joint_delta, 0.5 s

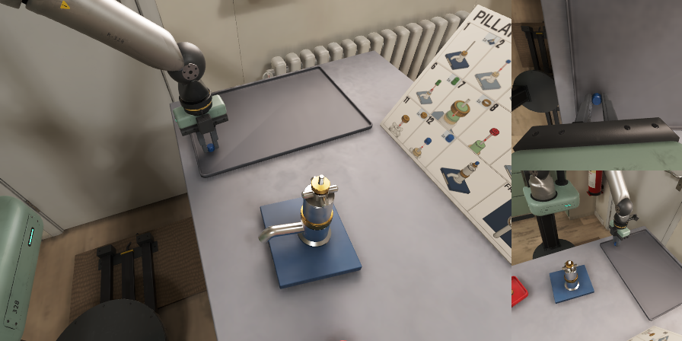R joints -45 47 -26 96 27 43 92, 533 252 25, 0 0 -100, 100 9 0, 18. Torso joints 482. Base. Camera 527 -292 530, 13 63 -76, 95 -31 -9

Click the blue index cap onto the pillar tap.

R510423463486457588496483 B500500500
